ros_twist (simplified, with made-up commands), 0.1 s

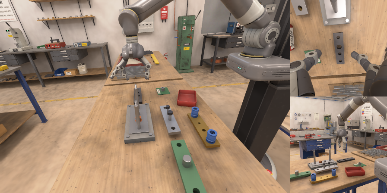R 715 112 1008, 0 0 -100, 100 1 0, 86, tips 0 -62 176, 30 125 157, 0 47 178, -30 125 157. Camera 591 803 1261, 10 -87 -48, -99 -8 -7

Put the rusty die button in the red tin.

twist: {linear: {x: -0.019, y: 0.124, z: 0.063}, angular: {x: 0.02, y: 0.02, z: -0.33}}
gripper: {position: 0.066}
thumb: {thumb_x: 0.000, thumb_y: 0.027, thumb_z: 0.000}
index: {index_x: 0.000, index_y: 0.000, index_z: 0.000}
middle: {middle_x: 0.000, middle_y: -0.036, middle_z: 0.000}
ring: {ring_x: 0.000, ring_y: 0.000, ring_z: 0.000}
